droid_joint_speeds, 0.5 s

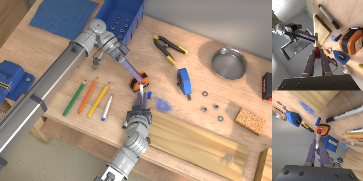R joints 12 17 28 40 -36 -67, 694 -215 118, 87 20 -45, -37 87 -32, 12. L joints -11 182 214 70 -102 -34, 744 -182 145, -37 -87 -33, 57 7 -82, 16. Torso joints 616. Camera 216 -317 1162, 42 11 -90, 36 -93 5

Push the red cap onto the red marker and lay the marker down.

[0.00, -0.001, -0.001, -0.02, 0.00, 0.02, 1.00, 0.00, 0.001, 0.001, 0.01, 0.00, 0.00, 0.64, 0.000]
